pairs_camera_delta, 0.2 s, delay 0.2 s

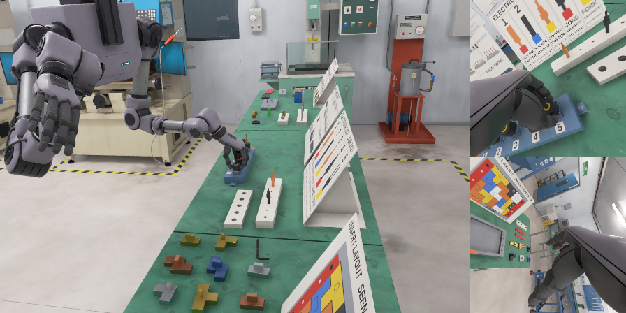R -336 -19 689, -23 96 -15, 68 5 -73, 96, tips 15 -12 123, 26 105 124, 5 106 125, -16 106 122, -40 102 103. L 6 37 1511, 6 93 37, -100 3 9, 28, tips 15 -26 124, 22 -69 126, 5 -68 126, -11 -40 66, -27 -38 59. Base. Camera 666, -6 -92 -38

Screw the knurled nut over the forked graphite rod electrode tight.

R: position x=+0 y=+0 z=+0 rotation rx=+0.1 ry=+0.0 rz=+0.0 | L: position x=-1 y=+1 z=+2 rotation rx=+0.5 ry=+0.6 rz=+0.3 grip=-19 thumb thumb_x=+4 thumb_y=-33 thumb_z=-12 index index_x=-1 index_y=+18 index_z=-6 middle middle_x=+0 middle_y=+17 middle_z=-7 ring ring_x=+0 ring_y=+0 ring_z=-3 little little_x=+0 little_y=+0 little_z=-1 | base forward=+0 left=+0 turn_left=+0.0
